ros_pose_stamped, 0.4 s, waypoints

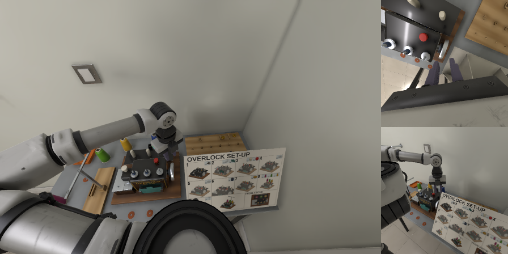R 553 80 227, 0 0 -100, 65 -76 0, 25. Base. Camera 250 -1 715, 69 -1 -72, -1 -100 0
pose: {position: {x: 0.5535, y: 0.0799, z: 0.2272}, orientation: {x: -0.939, y: -0.344, z: -0.001, w: 0.002}}
gripper: {position: 0.0253}
base: {forward: 0.0000, left: 0.0000, turn_left: 0.000}

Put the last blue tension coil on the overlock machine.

pose: {position: {x: 0.6099, y: -0.0559, z: 0.2274}, orientation: {x: -0.902, y: -0.431, z: -0.001, w: 0.002}}
